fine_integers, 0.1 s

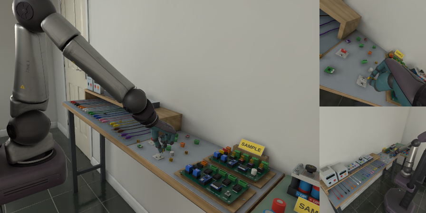R 438 -232 42, 7 -1 -100, 99 -12 7, 0, tips 14 41 124, 16 54 125, 6 43 67, -10 40 59, -21 40 54. Base. Camera -24 -720 375, 65 72 -24, 75 -66 6
43804,-23174,4194,23150,20449,780,0,1425,4091,12367,1630,5362,12529,634,4343,6701,-973,4027,5917,-2120,3959,5364,0,0,0

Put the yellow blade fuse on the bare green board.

44963,-28648,6071,23163,20448,772,0,1764,6029,11546,2063,3330,11611,632,4339,6492,-974,4135,5701,-2110,4037,5244,3,-3,-1
